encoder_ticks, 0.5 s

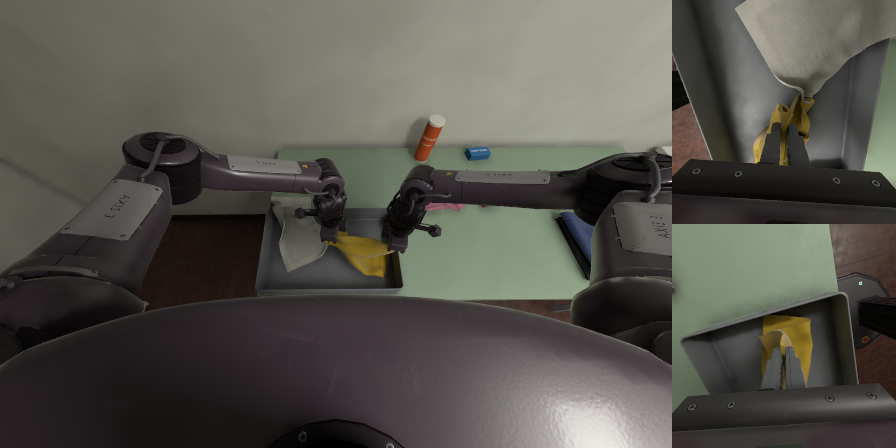R joints 76 41 -111 103 -64 -17 70, 398 -180 182, 0 -3 -100, -98 18 0, 4. L joints 76 12 -111 82 -62 -10 61, 433 9 169, 0 -3 -100, 99 -16 0, 8. Torso joints 939. Base. Head 0 62. Camera 121 -1 851, 47 0 -88, 0 -100 0
2915,2515,786,3215,1316,1849,2847,4,2911,2179,780,2977,1342,1937,2740,8,939,0,0,2048,2049,2753

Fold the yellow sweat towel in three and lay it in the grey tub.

2885,2506,776,3194,1346,1830,2831,6,2866,2165,763,2930,1382,1922,2720,6,939,0,0,2048,2048,2753
